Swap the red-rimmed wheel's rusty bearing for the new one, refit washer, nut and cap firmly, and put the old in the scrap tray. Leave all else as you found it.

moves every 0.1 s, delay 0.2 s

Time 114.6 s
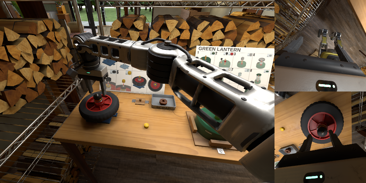C537 R458583358500600500401500516056e518531321 L427544256500600500592500540110e398482191 E476537

R550497482499443500500
R550499482499443500500
R550501482499443500500
R550503482499443499500
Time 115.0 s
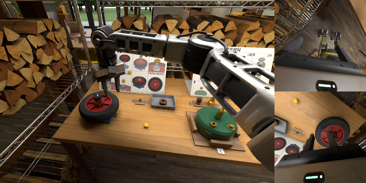C537 R480578350500600501430500428040e548529328 L427544256500600500592500540110e398482190 E476537

R549508482499443499500
R547515483499443500500
R541527486499443500500
R533537489499443499500
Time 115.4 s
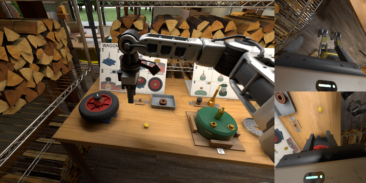C537 R500582342500600501507501400040e570532325 L427544256500600500592500540110e398482191 E476537

R522544492500443499500e520513492
R513546495500443500500
R506538498500442500500
R503527499500446500500
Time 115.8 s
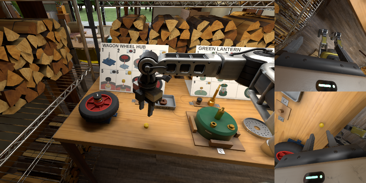C537 R510597339500600500573500431040e579536322 L427544256500600500592500540110e398482191 E476537

R500513500500466500500
R500504500
hold
R500500500500500500500
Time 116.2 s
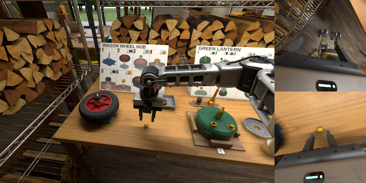C537 R511606338500600500599500486040e581541321 L427544256500600500592500540110e398482190 E476537

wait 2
R500506499
R500514499
R500521500
R500524500
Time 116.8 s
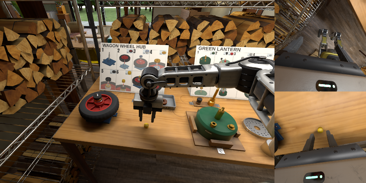C537 R511608338500600500599500487040e580541321 L427544256500600500592500540110e398482191 E476537

R500521499
R501514499
R500506500
hold
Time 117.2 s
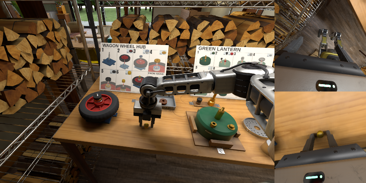C537 R511617338500600500599500486040e579545321 L427544256500600500592500540110e398482190 E476537

hold
R500500500499500500460
hold
hold
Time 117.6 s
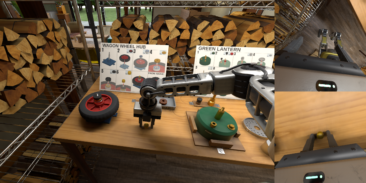C537 R511618338500600500599500486035e579546321 L427544256500600500592500540110e398482191 E476537

hold
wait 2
R500490500
R500477500
R499462501
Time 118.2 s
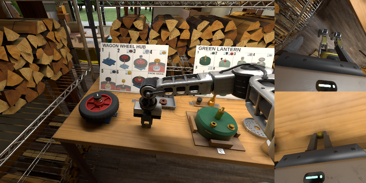C537 R511617338500600499599500486021e579545321 L427544256500600500592500540110e398482190 E476537

R497452502
R493447503e495475504
R488447504e489476506
R480451507
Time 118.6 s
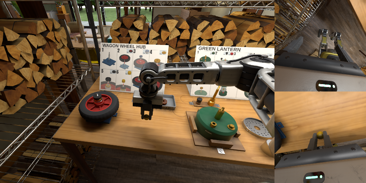C537 R510598339500600500599500486021e580537322 L427544256500600500592500540110e398482191 E476537

R471457510
R461468515
R453480517
R449492518
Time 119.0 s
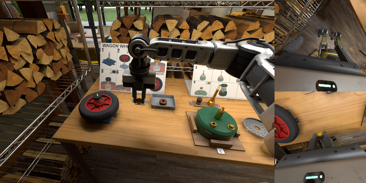C537 R500580342500600499599500486021e572531325 L427544256500600500592500540110e398482191 E476537

R448498519501500500500
R448501519
R448502519
R451505518
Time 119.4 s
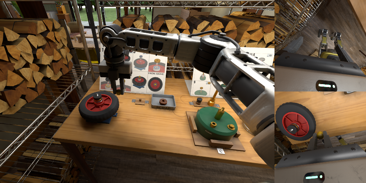C537 R479577350501600499599499486021e550529328 L427544256500600500592500540110e398482191 E476537

R455508517
R465511514
R477515509
R489514505
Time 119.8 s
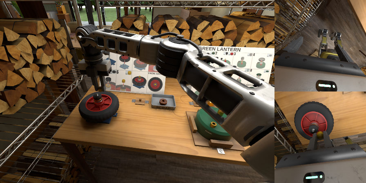C537 R459579357500600499599499486021e524529323 L427544256500600500592500540110e398482191 E476537

R496507503
R500502502
hold
hold
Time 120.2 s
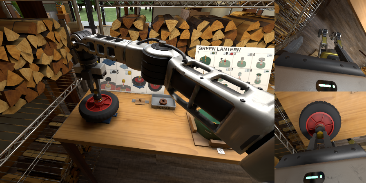C537 R454583359500600499599500486021e514531319 L427544256500600500592500540110e398482190 E476537

R500500500
hold
R500502500
R499504500
R499506500
R500506500
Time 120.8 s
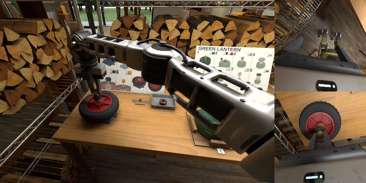C537 R454583359500600500599500486021e514531319 L427544256500600500592500540110e398482191 E476537

R500506500
R500506500
R500505500
R500505500
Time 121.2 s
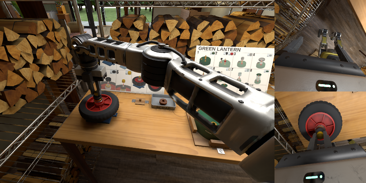C537 R454586359500600500599500486021e514533319 L427544256500600500592500540110e398482191 E476537

R500507500
R500509500
R500509500500500500500
hold
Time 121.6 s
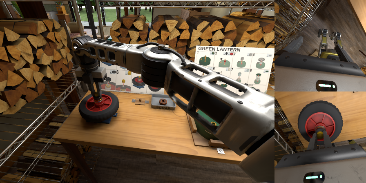C537 R454587359500600500599500486021e514533319 L427544256500600500592500540110e398482191 E476537

hold
R500504500
R500500500
R500499500
hold
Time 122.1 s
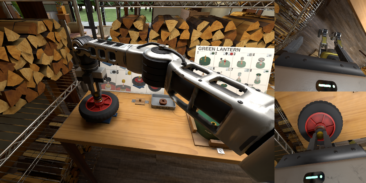C537 R454587359500600500599500486021e514533319 L427544256500600500592500540110e398482191 E476537

hold
R500499500500500500539
hold
hold
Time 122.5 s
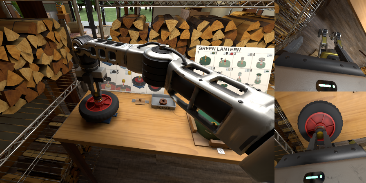C537 R454587359500600500599500486022e514533319 L427544256500600500592500540110e398482190 E476537

hold
R500496500
R500488500
R500477500
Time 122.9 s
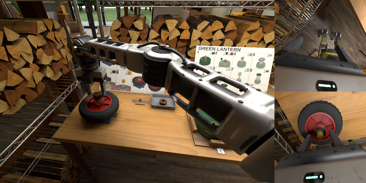C537 R454586359500600500599500486060e514533319 L427544256500600500592500540110e398482190 E476537

R502466499
R508462495
R518464490
R528470485
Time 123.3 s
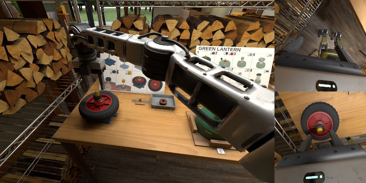C537 R456573358500600500599500486060e516526320 L427544256500600500592500540110e398482191 E476537

R533477482
R531485482
R523491486
R514495492
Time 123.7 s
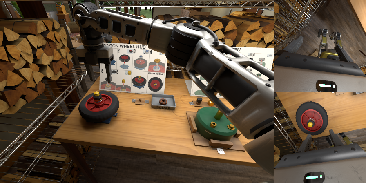C537 R468563351500600501599500486060e534521325 L427544256500600500592500540110e398482191 E476537

hold
R501500499
hold
hold
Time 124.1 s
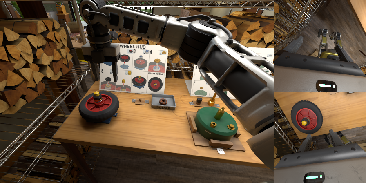C537 R471561349500600500599500486060e538521326 L427544256500600500592500540110e398482191 E476537

hold
hold
hold
hold
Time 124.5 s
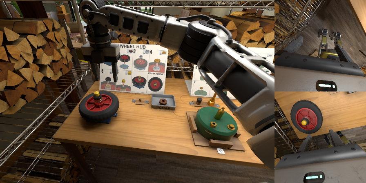C537 R471561349500600500599500486060e538521326 L427544256500600500592500540110e398482191 E476537

hold
hold
hold
hold
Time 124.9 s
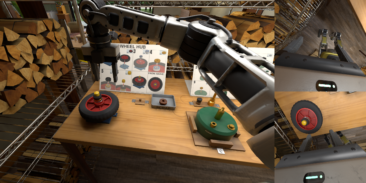C537 R471561349500600500599500486060e538521326 L427544256500600500592500540110e398482191 E476537

done
